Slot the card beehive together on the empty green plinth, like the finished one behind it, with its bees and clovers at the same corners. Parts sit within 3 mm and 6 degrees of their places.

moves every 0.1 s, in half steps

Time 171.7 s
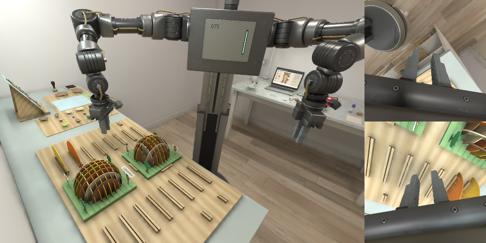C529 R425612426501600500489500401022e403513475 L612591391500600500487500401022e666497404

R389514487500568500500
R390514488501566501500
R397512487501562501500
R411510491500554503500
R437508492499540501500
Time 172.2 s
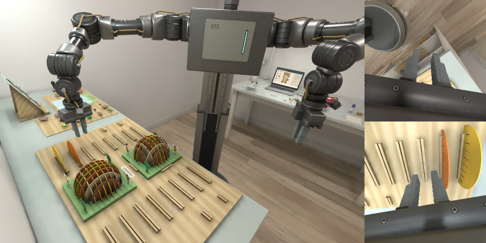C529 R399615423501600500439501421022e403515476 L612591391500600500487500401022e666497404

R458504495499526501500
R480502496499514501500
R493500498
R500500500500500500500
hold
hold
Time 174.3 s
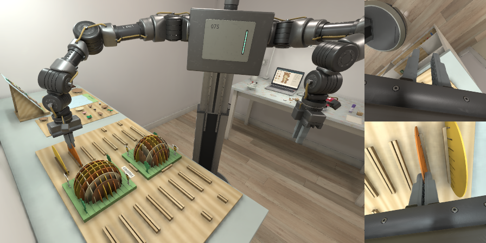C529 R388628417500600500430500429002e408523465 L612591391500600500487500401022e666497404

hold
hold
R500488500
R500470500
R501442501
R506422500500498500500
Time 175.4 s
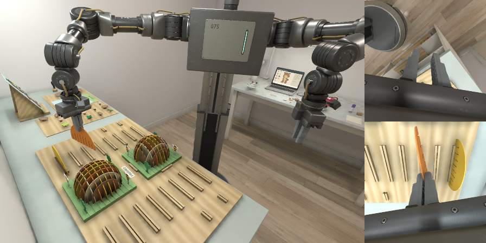C529 R402606418500600499448499414002e404510473 L612591391500600500487500401022e666497404

R617466502501442499500
R617468502500442500500
R617466502500442500500
R616468504501442499500e513476467
R619466504501442499500e520474456
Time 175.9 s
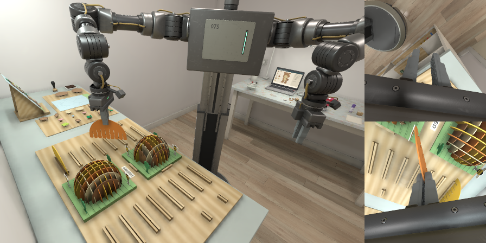C529 R430598418500600499494499400002e405506469 L612591391500600500487500401022e666497404

R619466504501444499500e524474449
R619468504500448500500e532476439
R617472502501450499500e541474431
R617476502501448499500e548468425
R616486504501442499500e560464420
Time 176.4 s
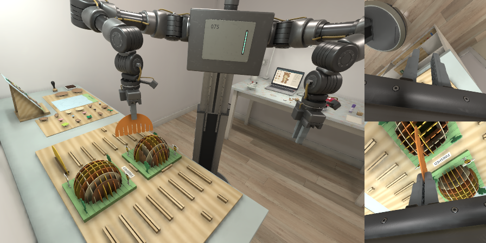C529 R461590419500600500543500410002e414500454 L612591391500600500487500401022e666497404

R615496502500438500500e569472415
R595520504500446500500e562500426
R572536503500458497500e549522443
R540544502500476497500
R514538501
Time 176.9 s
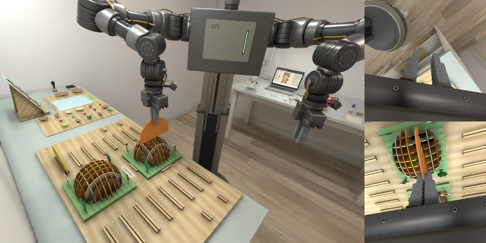C529 R479596420500600500572500430002e427499438 L612591391500600500487500401022e666497404

hold
R499508501
hold
hold
hold
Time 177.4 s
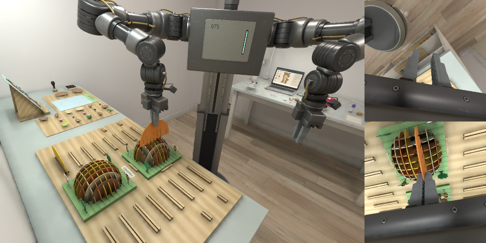C529 R479598420501600500572499430002e427502437 L612591391500600500487500401022e666497404

R500504500
R497512500
R499526501
R500538500
R500548500
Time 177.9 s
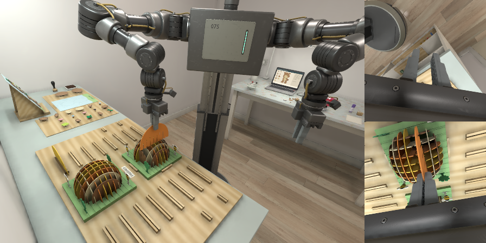C529 R479604420501600500572499430002e428505437 L612591391500600500487500401022e666497404

R500548500
R500542500
R500532500
R500524500
R500522500
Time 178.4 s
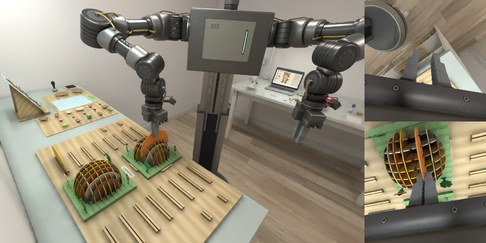C529 R479612420501600500572499430002e428512436 L612591391500600500487500401022e666497404

R500520500
R500520500
R500514500
hold
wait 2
R500500500500500500510
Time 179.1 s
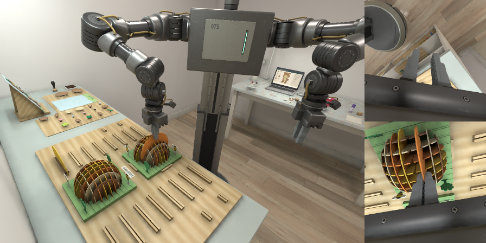C529 R479615420501600500571499430002e428514436 L612591391500600500487500401022e666497404

R500500500500500500507
hold
hold
R500494500
R500470500e501472499
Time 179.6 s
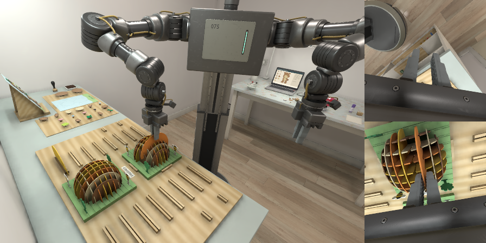C529 R479615420501600500571499430007e428514436 L612591391500600500487500401022e666497404

R501446499
R509454492
R515480487
R513510488
R505528493
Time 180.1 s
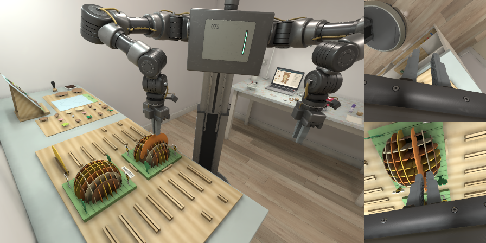C529 R481607418501600500572499430007e430509434 L612591391500600500487500401022e666497404

R500536497
R500538500
R500538503
R499536501
R500530500
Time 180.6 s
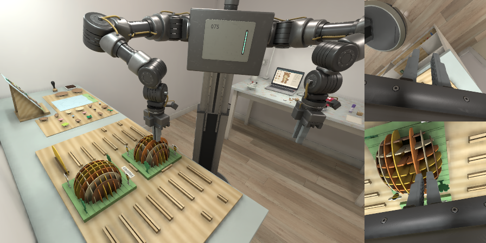C529 R481616418500600500571500430007e431515433 L612591391500600500487500401022e666497404

R500524500
hold
hold
hold
R499490501
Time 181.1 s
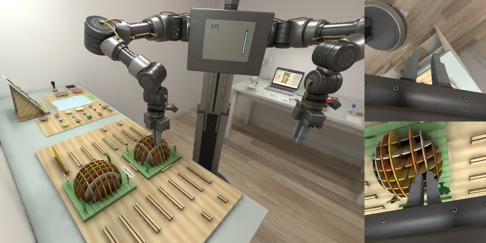C529 R481619418500600500572500430007e431517433 L612591391500600500487500401022e666497404

R499474501
R492452500500502500500
R479442500500508500500
R448452498500524500500e460458539
R417474497500540500515e446474556
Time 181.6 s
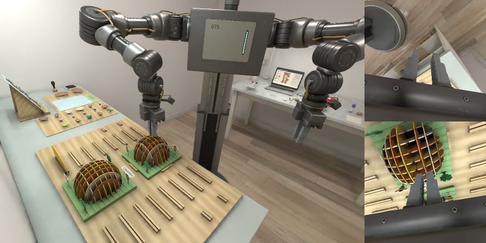C529 R475608417500600500564499423007e427510437 L612591391500600500487500401022e666497404

R391496495500552500500e435488571
R380506495500556500500
R377512494500558500500
R377514494500556500500
R379512493500556500500
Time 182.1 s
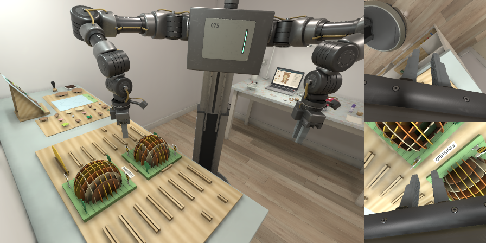C529 R446610416501600500523499403022e413510455 L612591391500600500486500401022e665497404

R379510493501556501500
R379510493501558501500
R377512494500558500500
R379512493500556500500e487506528
R376512493499556501500e492504518
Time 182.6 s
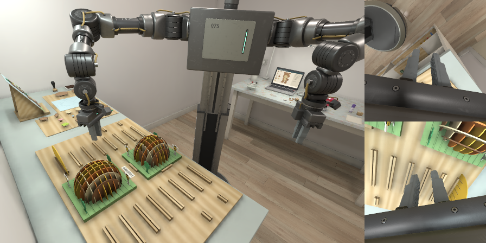C529 R416613414501600500475500403022e407512466 L612591391500600500487500401022e666497404

R377510492500558503500
R380510495501556501500
R387512494500554500500
R396510494499548501500
R422508494499536501500
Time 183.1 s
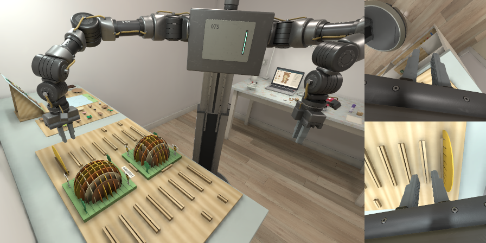C529 R391615413501600500438500421022e408516464 L612591391500600500487500401022e666497404

R448504496500524503500
R475502499501512501500
hold
hold
R500500500499500501500
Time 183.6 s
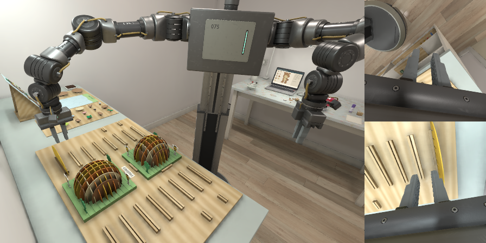C529 R384616413500600500430500429022e409518461 L612591391500600500487500401022e666497404

R500500500
hold
hold
R493500493
R485502484
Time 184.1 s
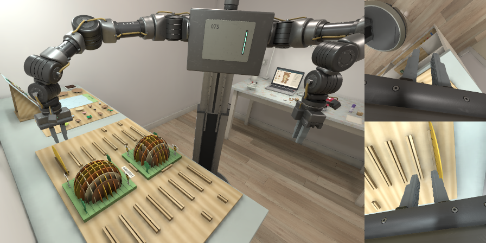C529 R383616412500600499430500429022e409518461 L612591391500600500487500401022e666497404

R476510476
R473518470
R480536478
R491548490
R499546499
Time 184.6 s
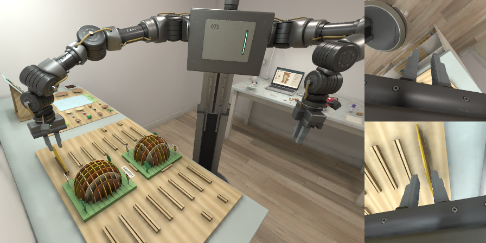C529 R379624407500600500430500429022e417526450 L612591391500600500487500401022e666497404

R500534500
R499518501
hold
hold
R500498500500500500478
hold
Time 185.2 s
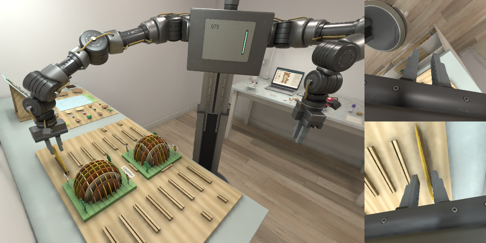C529 R379627407500600500430500429022e419530449 L612591391500600500487500401022e666497404

hold
hold
hold
hold
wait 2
R500488500
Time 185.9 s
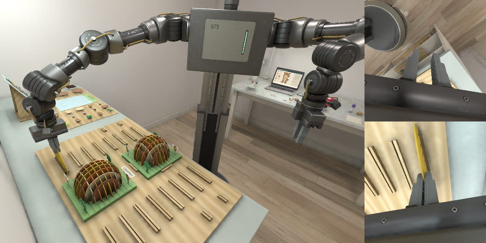C529 R379627407500600500430500429002e419530449 L612591391500600500487500401022e666497404

R500474500
R500448500
R504428502
R518420502500492500500
R538426506500482500500e466428546
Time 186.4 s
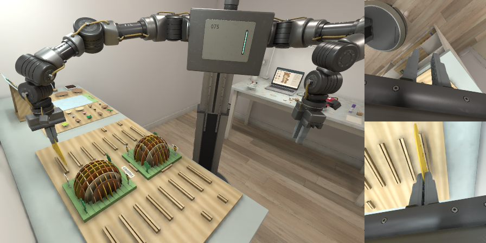C529 R381613407500600500432500426002e414520454 L612591391500600500487500401022e666497404

R567444512500470500500e464436556
R590458516500458500500
R608470519501450499500
R612472518501448499500
R612476518501448499500
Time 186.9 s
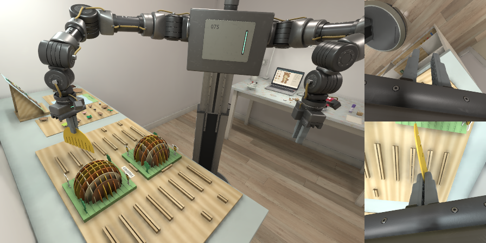C529 R401604411500600500459499409002e407508466 L612591391500600500487500401022e666497404

R612476518500448500500
R614476519500448500500e501480501
R612476518501448499500e503476495
R614476519501448499500
R614478519501448499500
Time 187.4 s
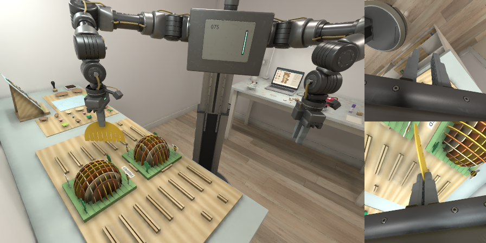C529 R430597416499600499505499400002e407504467 L612591391500600500487500401022e666497404

R612478518501452499500
R612478518501456499500
R612478518501458499500
R612480518501460499500e536478441
R612484518501456499500e545478433
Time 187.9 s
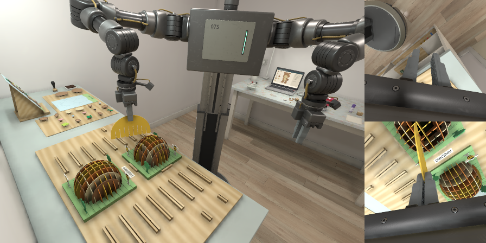C529 R454593419499600500538500407002e413500456 L612591391500600500487500401022e666497404

R609490518501452499500e552482429
R597504515501448499500
R577514511501448499500
R548522508499464499500
R520524504
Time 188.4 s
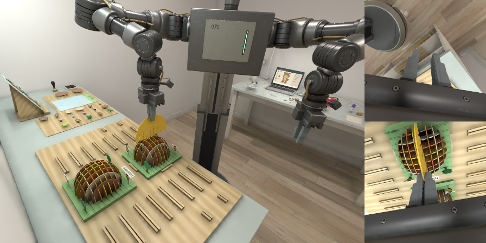C529 R475594422500600500571500429002e424499441 L612591391500600500487500401022e666497404

R503518503
hold
hold
hold
hold
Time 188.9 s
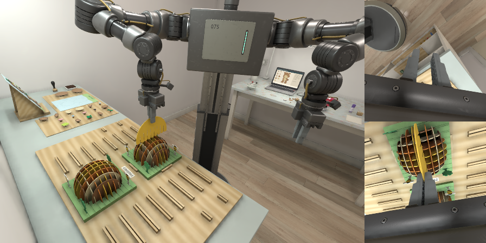C529 R476596423500600499571499430002e424501441 L612591391500600500487500401022e666497404

hold
R501504501
R500510503
R500526503
R500540500
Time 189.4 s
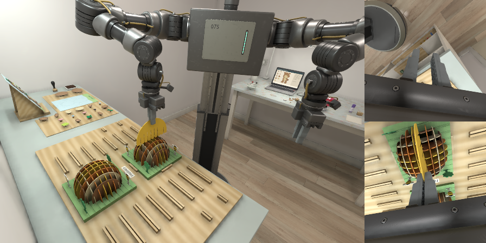C529 R476599423500600499571499430002e424503441 L612591391500600500487500401022e666497404

R500550500
R501550501
R500542500500500500500
R500532500
R500524500e505514493
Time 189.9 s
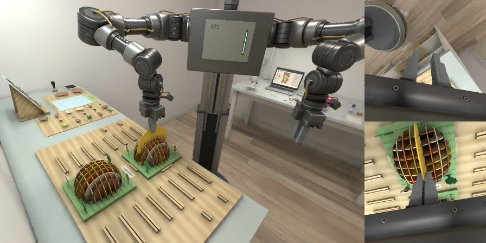C529 R476609423500600500571500430002e425510439 L612591391500600500487500401022e666497404

R500522500e504506496
R500520500e503508495
R500518500e500514500
R500512500
hold
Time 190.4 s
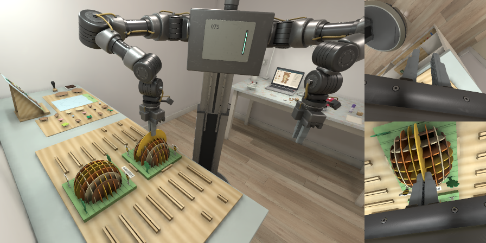C529 R476613423500600499571500430002e425513438 L612591391500600500487500401022e666497404

hold
hold
R501500501500500500510
R501500501500500500507
hold
hold
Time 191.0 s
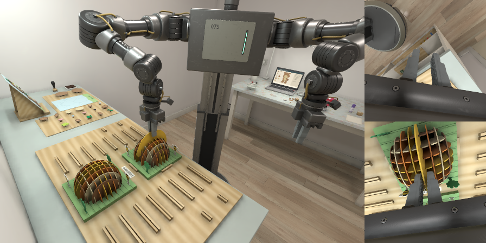C529 R476613423500600499571500430007e426513438 L612591391500600500487500401022e666497404

R500494500
R500470500
R500448497
R506454492
R511482488
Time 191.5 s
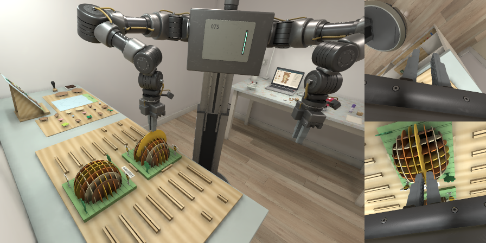C529 R476606422500600499571499430007e425508439 L612591391500600500487500401022e666497404

R509512489
R505528493
R501538499
R500538500
R500540503
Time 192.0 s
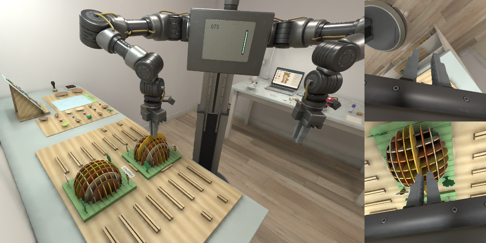C529 R477612421500600500571500430007e427512437 L612591391500600500487500401022e666497404

R500538503
R500532500
R500522500
R500512500
hold
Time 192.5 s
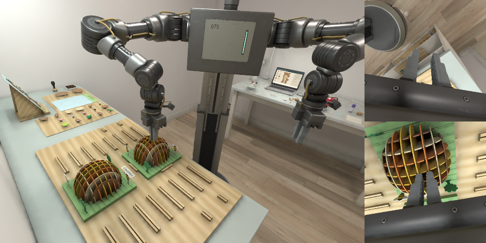C529 R477618421500600500571500430007e427517437 L612591391500600500487500401022e666497404

hold
R501492501e499486499
R500478503
R493454504
R481436509
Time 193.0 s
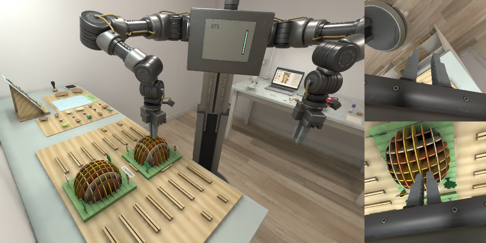C529 R477614421500600500571500430007e427513437 L612591391500600500487500401022e666497404

R458428519
R435434529500500500533
R414444539
R406454541
R403462544e436480611
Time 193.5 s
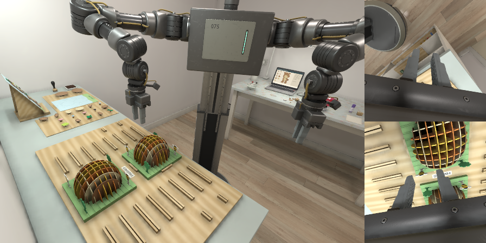C529 R461599428500600499571499430040e413504455 L612591391500600500487500401022e666497404

R403466541e444486612
R411470539e456492604
R423474537
R443482527
R464488516
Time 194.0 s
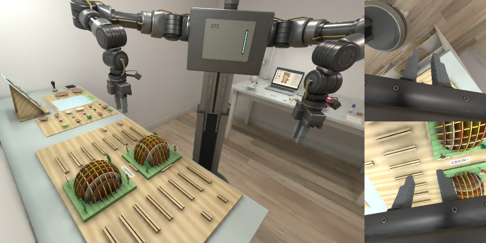C529 R441592437500600499571499430040e402502479 L612591391500600500487500401022e666497404

R481494506
hold
hold
hold
hold
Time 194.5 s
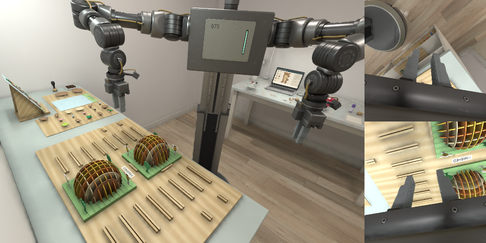C529 R439591438500600499571500430040e402503482 L612591391500600500487500401022e666497404

hold
hold
hold
hold
hold
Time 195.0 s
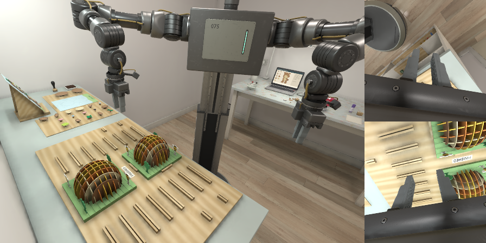C529 R439591438500600499571500430040e402503481 L612591391500600500487500401022e666497404

hold
hold
hold
hold
hold
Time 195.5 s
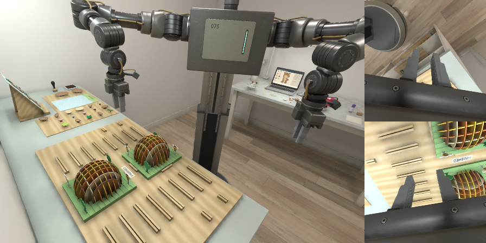C529 R439591438500600499571500430040e402503481 L612591391500600500487500401022e666497404

done
